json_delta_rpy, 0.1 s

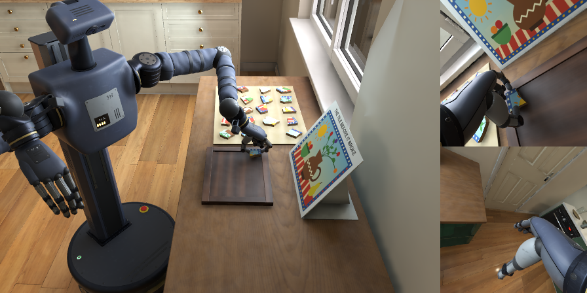R 420 -321 313, 0 0 -100, 100 0 0, 96, tips 15 -12 123, 21 106 124, 4 106 125, -13 107 122, -28 104 102. L 472 382 25, 0 -2 -100, -76 -66 1, 24, tips 17 -20 107, 17 -74 108, 6 -45 63, -10 -43 56, -22 -42 51. Base. Camera 1071 -532 891, -51 60 -61, 77 64 -1

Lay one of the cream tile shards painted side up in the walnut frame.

{"left": {"position": {"x": 0.5, "y": 0.8, "z": -2.7}, "rotation": {"roll": -0.1, "pitch": -0.4, "yaw": 0.0}, "grip": 0.09}}
